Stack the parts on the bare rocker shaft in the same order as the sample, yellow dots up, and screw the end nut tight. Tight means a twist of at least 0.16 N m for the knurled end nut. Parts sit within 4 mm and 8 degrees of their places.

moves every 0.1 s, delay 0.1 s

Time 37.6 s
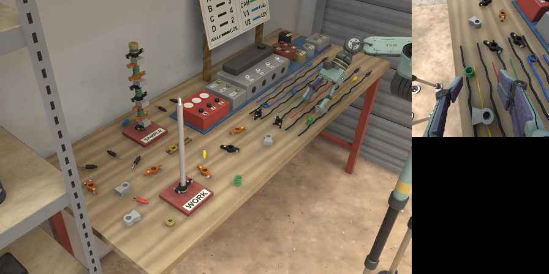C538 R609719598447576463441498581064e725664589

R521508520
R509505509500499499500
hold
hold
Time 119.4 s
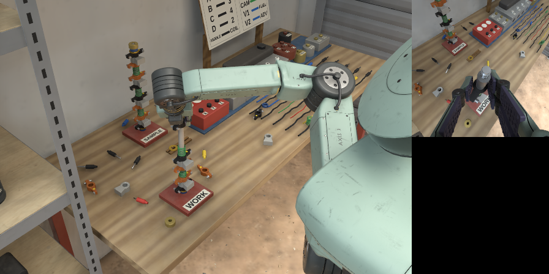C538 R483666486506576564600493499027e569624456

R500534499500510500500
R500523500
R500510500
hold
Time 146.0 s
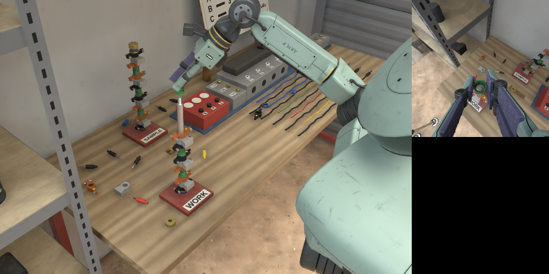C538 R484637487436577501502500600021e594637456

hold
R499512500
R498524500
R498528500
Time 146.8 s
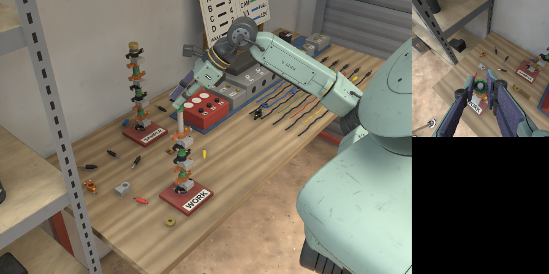C538 R483652486436577501502500600021e597645456

R500539500
R500532500
R500522500
R501510500
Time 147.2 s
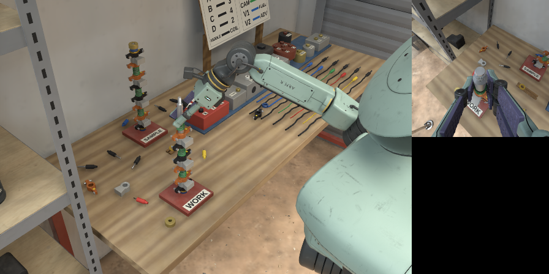C538 R483667486436576501502500600021e600654456

hold
R500500500
hold
R500500500500500500521
hold
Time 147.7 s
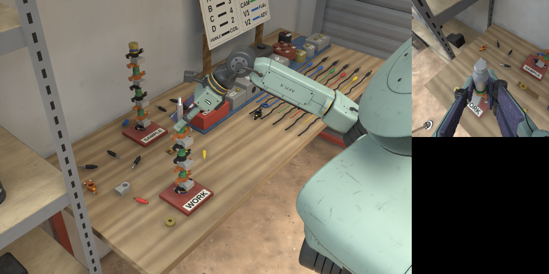C538 R483668486436577501502500600021e601655456

hold
hold
hold
hold
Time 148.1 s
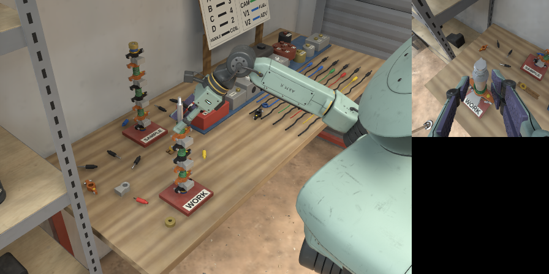C538 R483668486436577501502500600043e601656456

R501498500
R507490500
R516482498
R527485490501501500500
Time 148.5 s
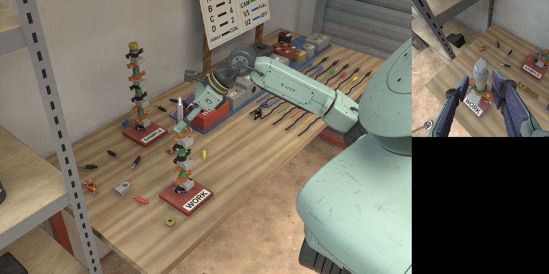C538 R484667486436576501502500600042e601655456

R529495478501503499500
R513510464500503499500
R490521453500502499500
R473531452500502499500
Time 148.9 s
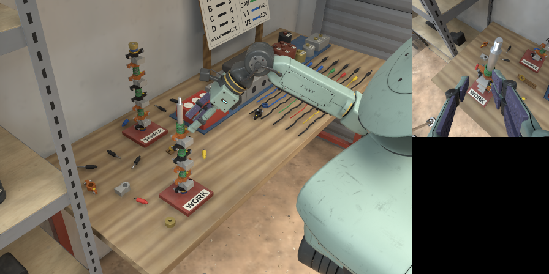C538 R494664478436577504505499600042e611654450

R466534457500503499500
R462537466500503499500e475499514
R458539473500504498500e466497518
R454541481500506497500e455498521
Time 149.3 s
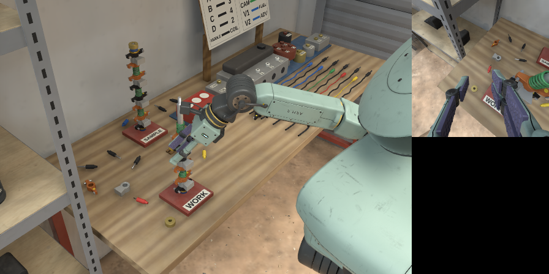C538 R481678461438578507509499600042e606653453

R452541489500508497500e447496520
R450540499500510496500e444499519
R450539508500511496500
R449536516499513495500
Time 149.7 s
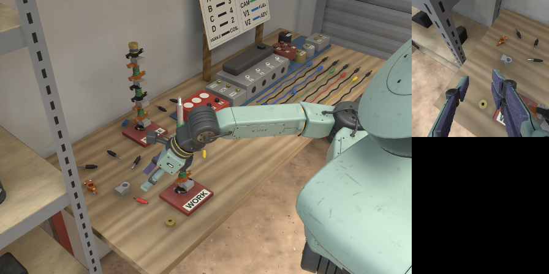C538 R461695456443581513520498598042e586652461

R448535522499516495500
R449530529499518495500
R450527533499519495500
R452523537498521495500
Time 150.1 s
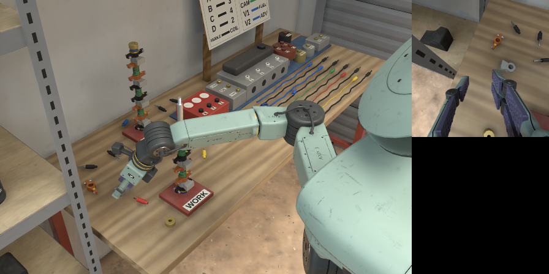C538 R440709464452585522539498592042e559655465

R453520540498522495500
R457516540498522495500
R462512539498522495500
R468509535497522496500
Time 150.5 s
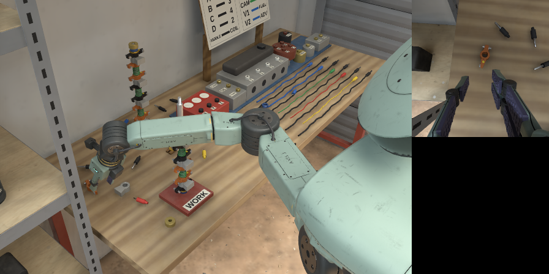C538 R421717480467590530564498577042e531658459

R473508530497521497500
R482508520498516498500
R489508513499512498500
R496505507
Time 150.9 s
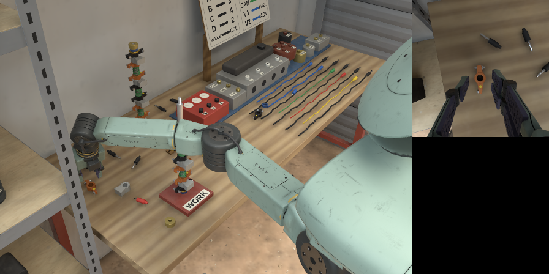C538 R410721491481593533583497556042e509661448

hold
hold
hold
R500513501501502501500
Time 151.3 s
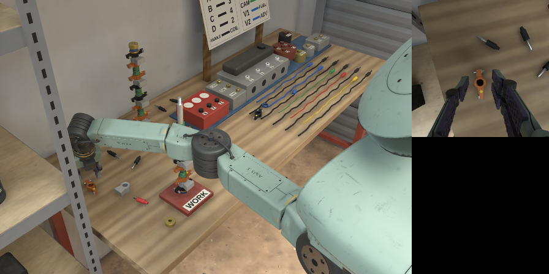C538 R409722493484593534585496552042e505662444

R500525502
R500528501
R499519501
R500509500
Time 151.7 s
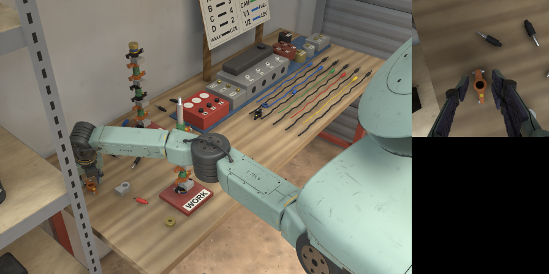C538 R409730494484592534586497550042e504665444

hold
R500500500500501500500
hold
R500500500
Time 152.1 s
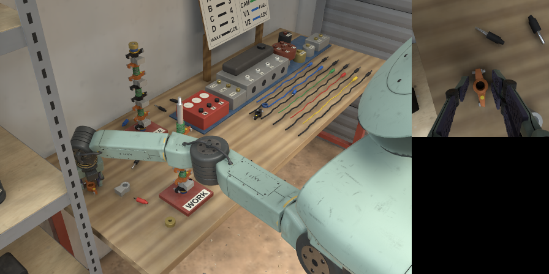C538 R409732494484592535587496550042e504667444

R500500500500500500482
hold
R500500500
hold
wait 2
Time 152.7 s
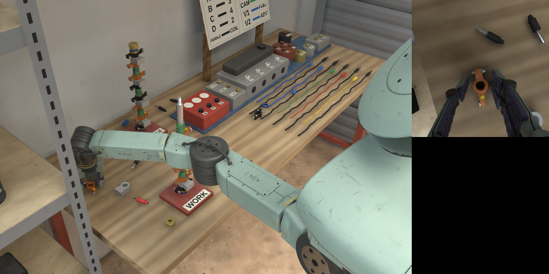C538 R409732494484592535587496550041e504667444

hold
hold
R500500500500500500495
hold
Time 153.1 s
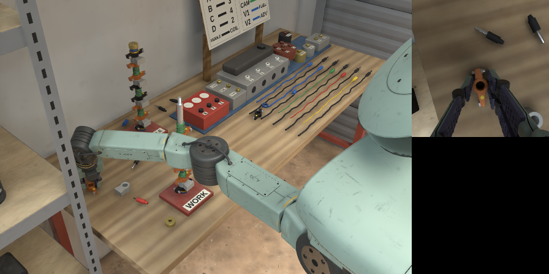C538 R409732494484592535587496550027e504667444

R500497500
R500486500500498500500
R500471501499496500500
R502454504499491500500
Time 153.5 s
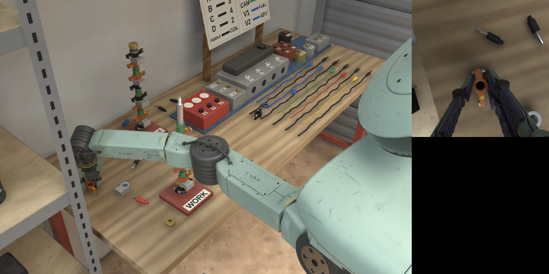C538 R409731493484592535586496550027e504666444

R503443506499485499500
R505437507498481499500
R507437505498480499500
R511440503499480498500
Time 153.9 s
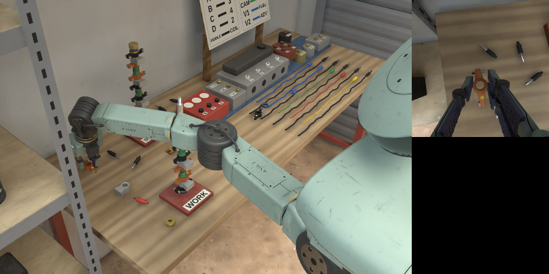C538 R410709496478593529575497566027e508655447

R514439502499479498500
R518440500499479499500
R522442498499478499500
R526443495499477499500
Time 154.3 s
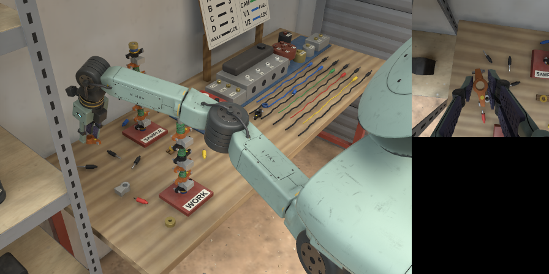C538 R416684496473594521553497585027e514644449

R529446492499477499500
R535447491499477499500
R539451490500477499500
R544456489500476499500
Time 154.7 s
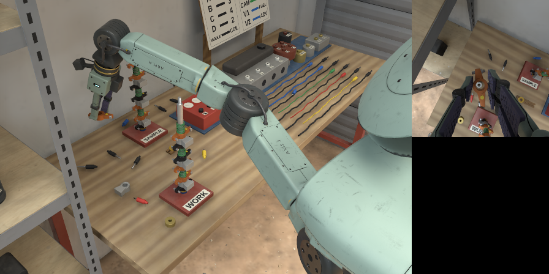C538 R427661493468594511523496597027e524634452

R547461488499476500500
R552465489499476500500
R555471490499476500500
R559477491499475501500
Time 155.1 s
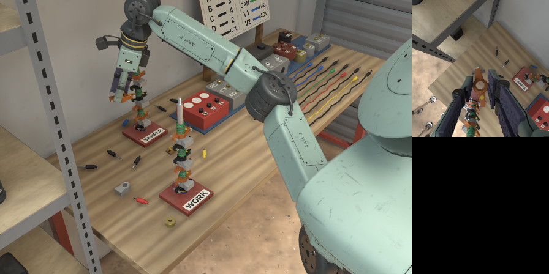C538 R446644489466594500489496599027e540628456

R560483493498476501500
R561491496498475501500
R558498499498474501500e538507504
R543504501498478501500e527505502
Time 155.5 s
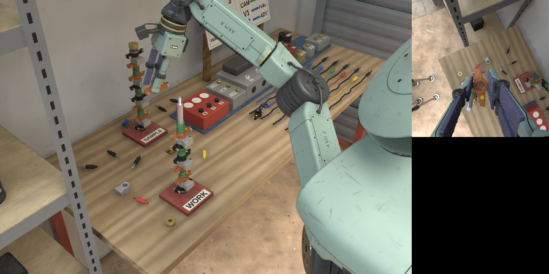C538 R471637486466593488456495589027e559629459

R524506502498484500500e513501500
R510506501499491499500e504499500
Re500499500
hold
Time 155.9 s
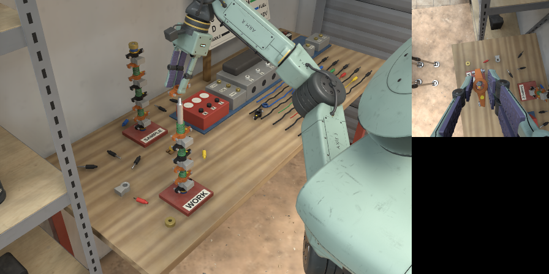C538 R483638486469593478435496576027e567630459

hold
R499511500
R499522500499500501500e512508502
R500528501e516506501
